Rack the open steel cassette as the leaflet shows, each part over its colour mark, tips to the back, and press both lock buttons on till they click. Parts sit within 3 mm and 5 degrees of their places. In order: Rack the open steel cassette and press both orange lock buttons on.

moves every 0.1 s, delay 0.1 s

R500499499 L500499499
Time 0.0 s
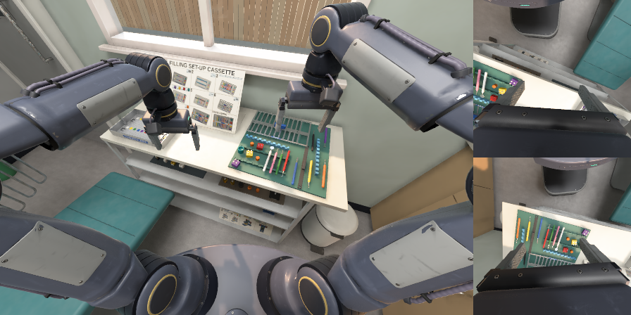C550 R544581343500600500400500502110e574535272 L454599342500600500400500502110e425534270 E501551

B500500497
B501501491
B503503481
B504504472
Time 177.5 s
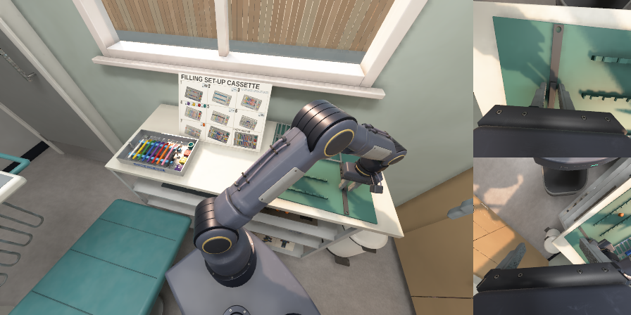C551 R611581269500600500438500579110e576535200 L607652333500600501404499529024e540557314 E552552

L499499500
hold
hold
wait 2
L502499499
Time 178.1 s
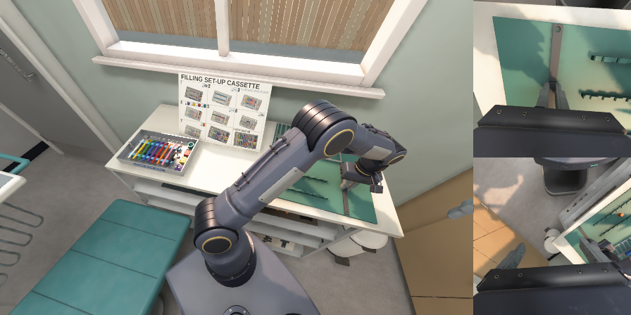C551 R611581269500600500438500579110e576535200 L607652333500600501404499529011e540557314 E552552

L504499498
L505499497
L505497497
L504489499
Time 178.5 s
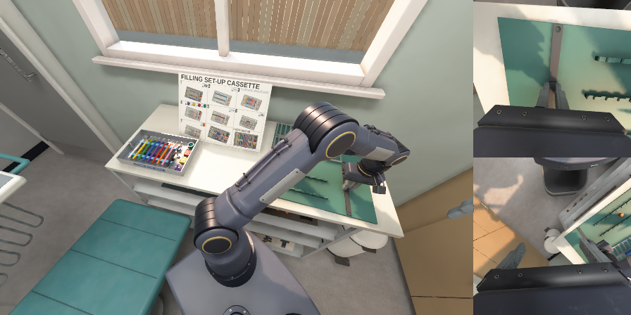C551 R611581269500600500438500579110e576535200 L609652332500600501404499529011e541557314 E552552

L499480500
L490466502500498500500
L478457504500495500500
L460467509500491500500
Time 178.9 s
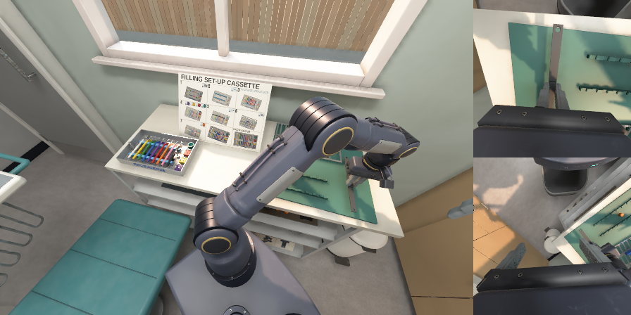C551 R611581269500600500438500579110e576535200 L607641332500600501404500527011e538554313 E552552

L444484513500488500500
L437495515499486500500
L435498515500485500500
L435499515500485501500
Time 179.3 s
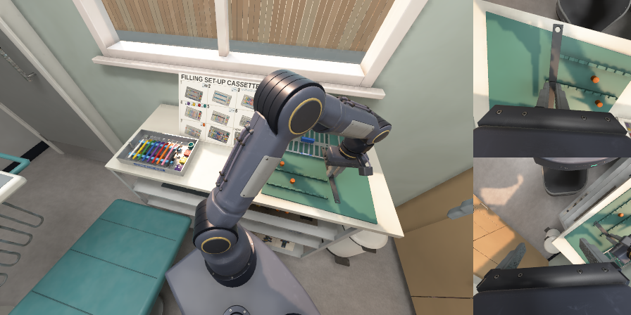C551 R611581269500600500438500579110e576535200 L584634338500600500400500509011e520542314 E552552

L437499514500486501500
L436499515500485501500
L436499515500485500500
L437499514500486500500
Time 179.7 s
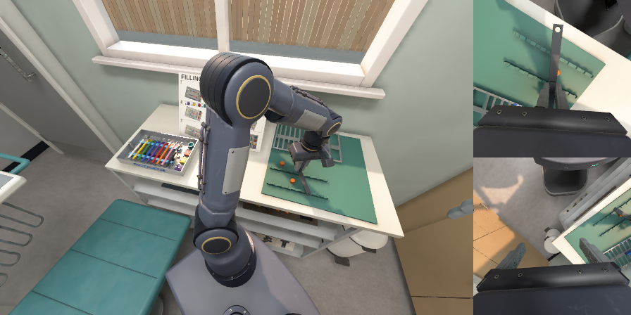C551 R611581269500600500438500579110e576535200 L556634345500600500401500486011e499535314 E552552

L436499514500486501500
L436499515500485501500
L436499515500485501500
L435499515500485501500
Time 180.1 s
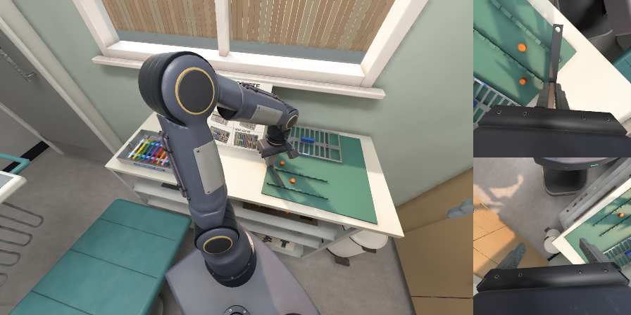C551 R612581269500600500438500579110e576535200 L528634352501600500406501465011e478534312 E552552

L437499514500486501500
L436498515500486501500
L438498515500486501500
L437499515500486501500
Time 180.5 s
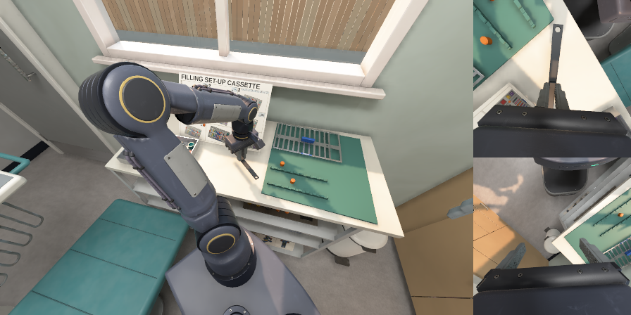C551 R612581269500600500438500579110e576535200 L501634358500600499416500445011e460536306 E552552

L436499515501485501500
L437498515501485501500e488503489
L436498515500485501500e494501494
L437499515500486501500
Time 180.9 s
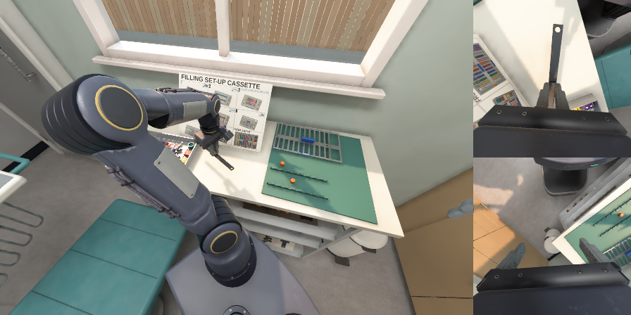C551 R612581269500600500438500579110e576535201 L473634365500600500431500428011e452538300 E552552

L439499515501487501500
L449498512501489500500
L459498509500491500500e533493522
L465498508500492501500e558492537
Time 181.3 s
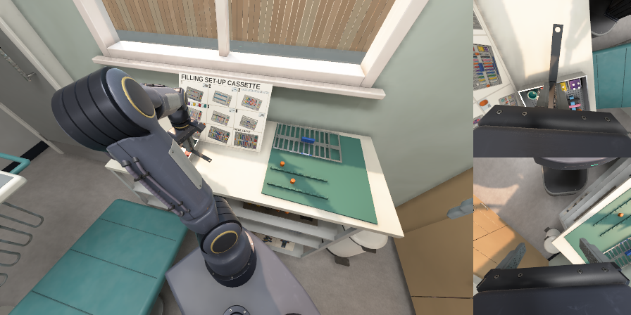C551 R612581269500600500438500579110e577535200 L449634370501600500445500416011e455537302 E552552

L464498509501491502500e563500548
L464499510501492501500e544512549
L462500509500492500500e527519549
L462500509500491500500e513523545
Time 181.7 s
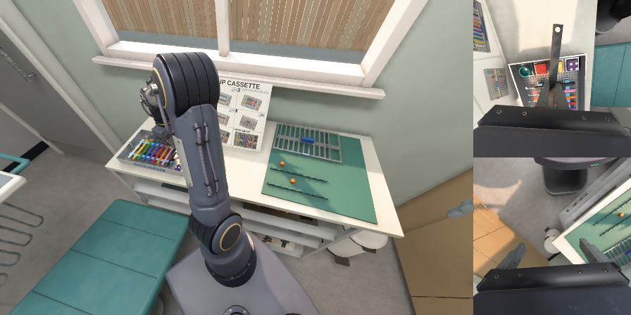C551 R612581269500600500438500579110e576535200 L433634374500600499456499410011e478537321 E552552

L456500510501490500500e499527543
L451501510501489500500
L457506508501490500500
L468511505500492501500
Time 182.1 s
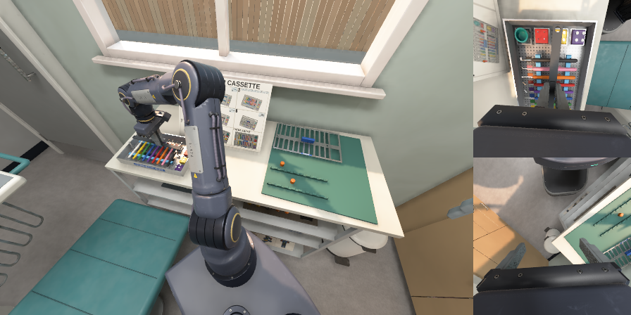C551 R612581269500600500438500579110e576535200 L414634379500600500471500404011e479549339 E552552

L483511502500496501500
L494509500
L498505499
hold
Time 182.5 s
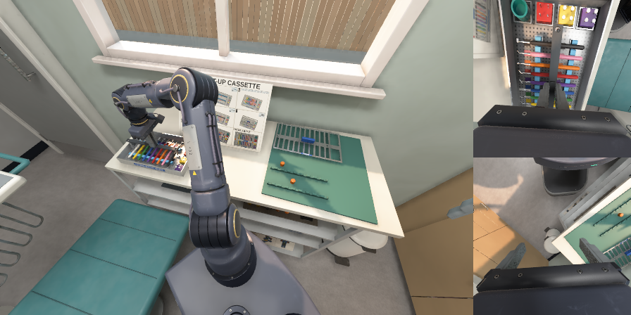C551 R612581269500600500438500579110e577535200 L408639381500600500476500403011e474556346 E552552

L500499498
hold
hold
L500501499
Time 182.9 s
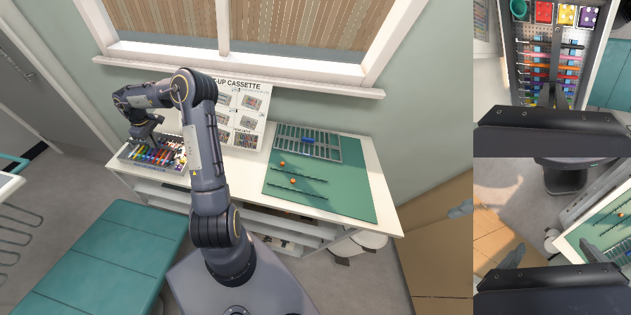C551 R612581269500600500438500579110e576535200 L408640380500600500476500403011e474556347 E552552

L500504499
L500505498
L499504498
L500504499
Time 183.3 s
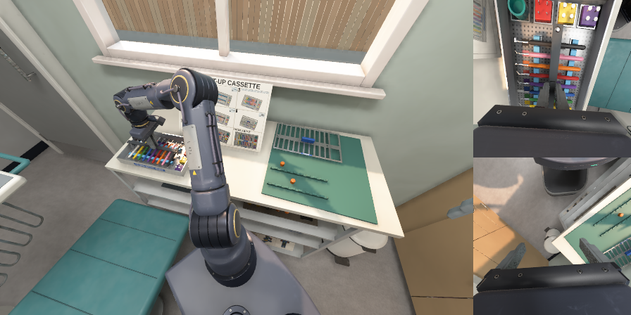C551 R612581269500600500438500579110e577535200 L408642380500600500476499403011e474556347 E552552

L500505499
L500505499
L500504499
L500504499
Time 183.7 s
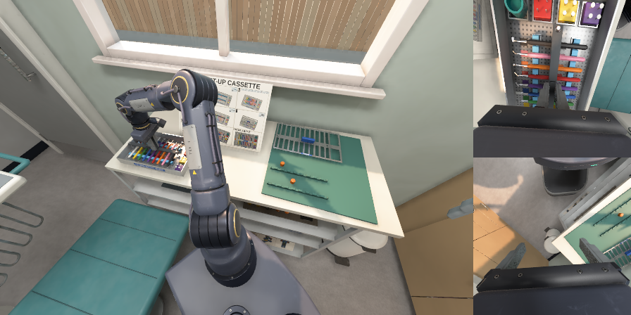C551 R612581269500600500438500579110e577535200 L408644380500600500476499403011e473557348 E552552

L500504498
L500505498
L500505499
L500504499
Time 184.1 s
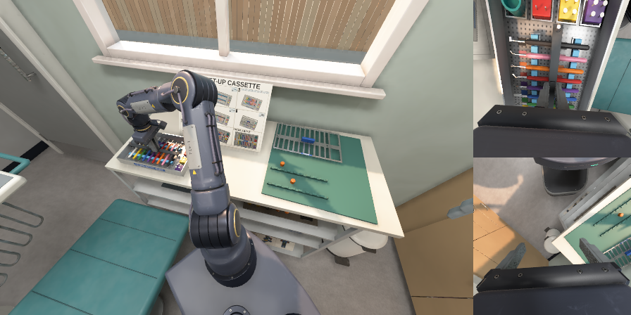C551 R612581269500600500438500579110e577535200 L408647380500600500476500403011e473558349 E552552

L500504499
L500503499
hold
hold
L500500499501500500510
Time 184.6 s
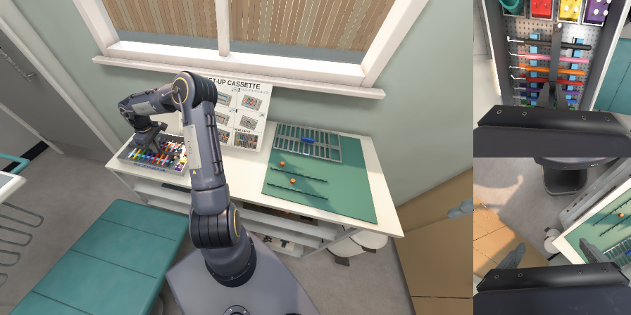C551 R612581269500600500438500579110e576535200 L408648380500600500476499403011e473559349 E552552

L500500499501500500509
L500500499500500500500
hold
L499497499
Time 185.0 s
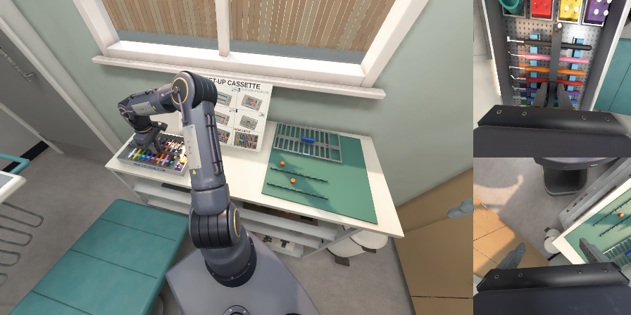C551 R612581269500600500438500579110e576535200 L408648380500600500476500403020e473559349 E552552

L499488499
L504478498
L517467496e514480483
L532465494500500500506e522472474
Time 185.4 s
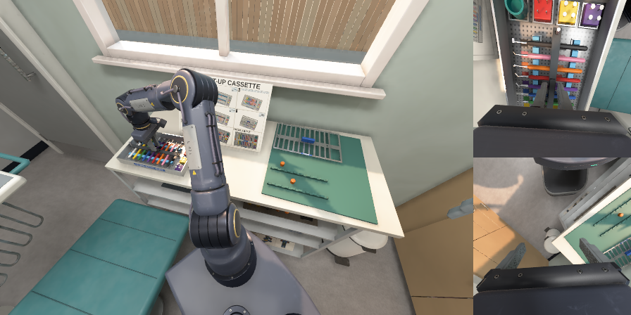C551 R612581269500600500438500579110e577535200 L409642380500600500476500403020e474557347 E552552

L548477492e524467465
L558492490e512464452
L563498490500501499500e492465439
L564500489e468472434
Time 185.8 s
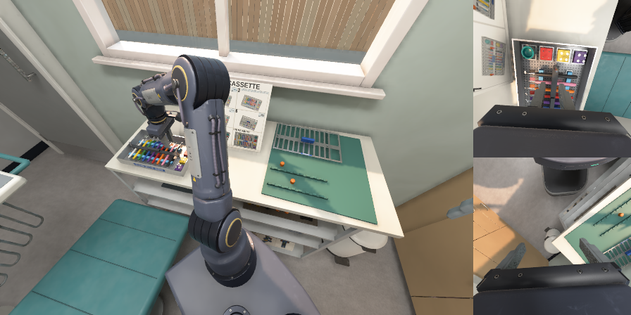C551 R612581269500600500438500579110e576535200 L431634377499600500475500403026e482542331 E552552

L563500490
L563499491500501500500e452497459
L564500491e467503478
L562499491e486502492
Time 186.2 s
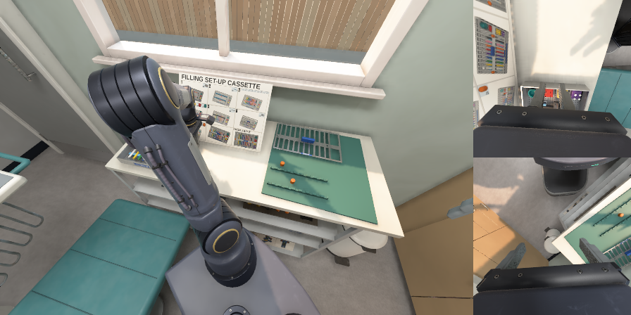C551 R612581269500600500438500579110e577535201 L459634373500600501474500404026e464535307 E552552

L564499493e500500503
L564499495e512499510
L564500497499501499500
L564500500
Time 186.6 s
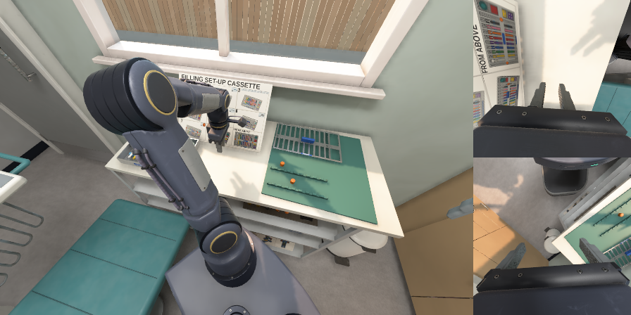C551 R612581269500600500438500579110e576535200 L487634371499600500474500404026e463535307 E552552

L564499503
L564500506
L563500509
L563500511501501500500
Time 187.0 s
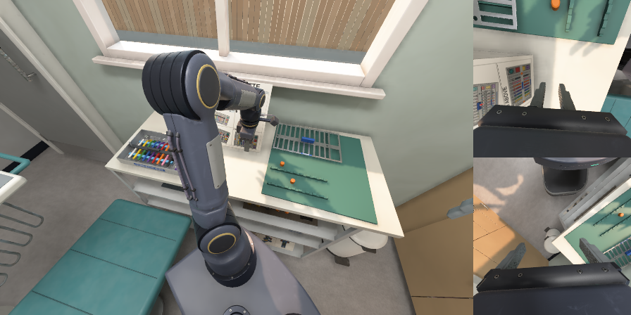C551 R612581269500600500438500579110e576535200 L515635373499600499473499404026e479534314 E552552

L561499514
L560499516
L560500520
L558500521
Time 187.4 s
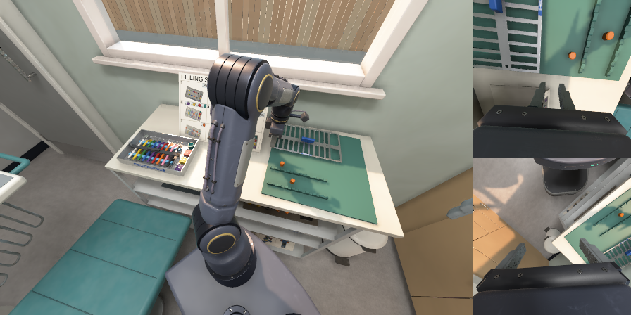C551 R612581269500600500438500579110e576535200 L542635379499600500472500404026e501538321 E552552

L559500522500501499500
L558501523
L556504523
L553507521
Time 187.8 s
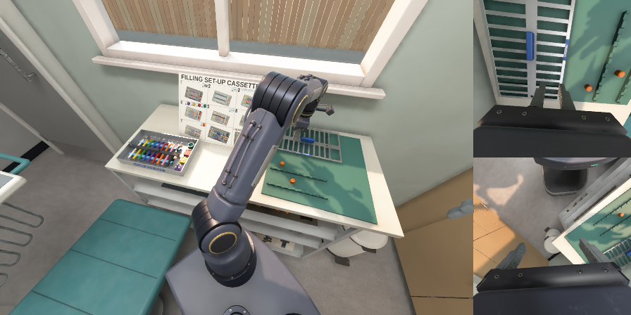C551 R611581269500600500438500579110e576535200 L568635389499600500471499404026e521550329 E552552

L543511517
L531513512
L516512507
L506509503
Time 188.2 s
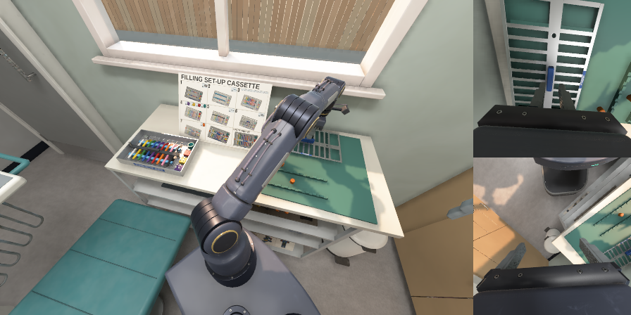C551 R611581269500600500438500579110e576535200 L585640395499600500471499404026e535567336 E552552

L501504500
hold
L499499500
hold
L499502500
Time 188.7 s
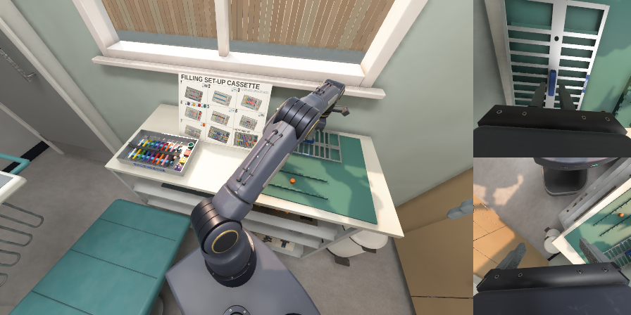C551 R611581269500600500438500579110e576535200 L586642396500600500471500404026e536570337 E552552

L499509499500501500500
L499515499
L499514499
L499510499500500500481
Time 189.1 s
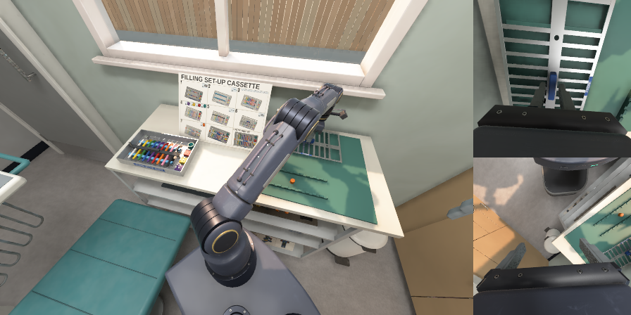C551 R611581269500600500438500579110e576535200 L586647396500600500470500404026e537571337 E552552

L499505499
hold
L499500500
hold
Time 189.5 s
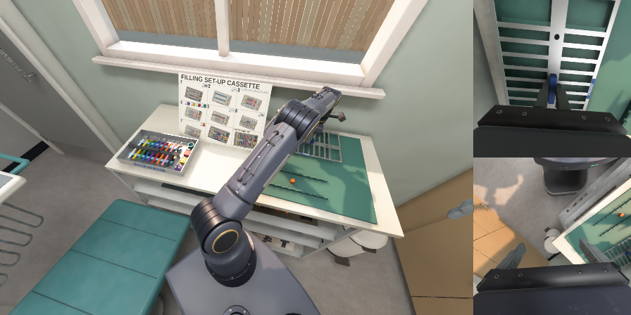C551 R611581269500600500438500579110e576535200 L586649396499600500470500404014e537571338 E552552

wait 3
L499492500
L498483498
L495470487
L490463473501499499500
